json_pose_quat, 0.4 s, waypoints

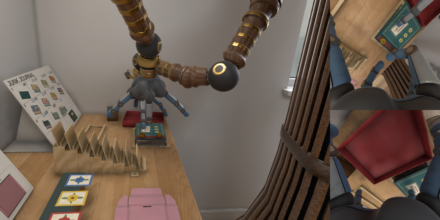R 615 -254 41, 2 -4 -100, -41 91 -5, 195, tips 0 -137 159, 138 0 162, 0 138 161, -138 0 162. L 507 -7 136, 3 -26 -97, 27 -93 26, 14, tips 0 17 163, 146 0 157, 0 -17 162, -146 0 158. Base. Camera 318 795 434, 15 -94 -30, -98 -18 6
{"right": {"position": [0.615, -0.254, 0.041], "rotation": [0.007, -0.209, 0.978, -0.023], "gripper": 0.195, "thumb": [0.000, -0.137, 0.159], "index": [0.138, 0.000, 0.162], "middle": [0.000, 0.138, 0.161], "ring": [-0.138, 0.000, 0.162]}, "left": {"position": [0.507, -0.007, 0.136], "rotation": [0.132, 0.982, 0.135, -0.002], "gripper": 0.014, "thumb": [0.000, 0.017, 0.163], "index": [0.146, 0.000, 0.157], "middle": [0.000, -0.017, 0.162], "ring": [-0.146, 0.000, 0.158]}, "base": [0.000, 0.000, 0.000]}

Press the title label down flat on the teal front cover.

{"right": {"position": [0.615, -0.254, 0.045], "rotation": [0.010, -0.208, 0.977, -0.039], "thumb": [0.000, -0.137, 0.158], "middle": [0.000, 0.134, 0.164]}, "left": {"position": [0.508, -0.007, 0.137], "rotation": [0.131, 0.982, 0.137, -0.001], "index": [0.146, 0.000, 0.158], "middle": [-0.001, -0.017, 0.163], "ring": [-0.146, 0.000, 0.157]}}
